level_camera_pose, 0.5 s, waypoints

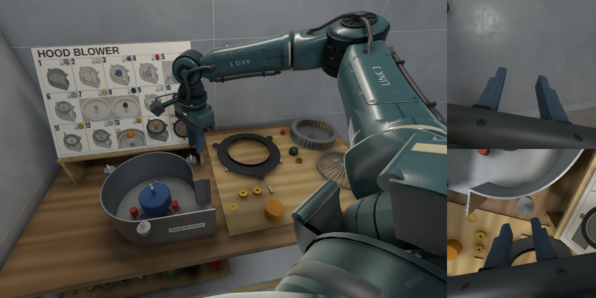R -76 350 434, -2 100 -2, -65 0 76, 26. L -179 916 -458, 34 90 -27, 2 -29 -96, 41. Base. Head -40 40. Camera 1312, 0 64 77, 100 0 0
R481587358498600498435500576026 L455729136534590473502471404041 B500500500 E500500

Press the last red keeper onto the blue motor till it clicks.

R506590378507600506435500576026 L455729136534590473502471404042 B499500500
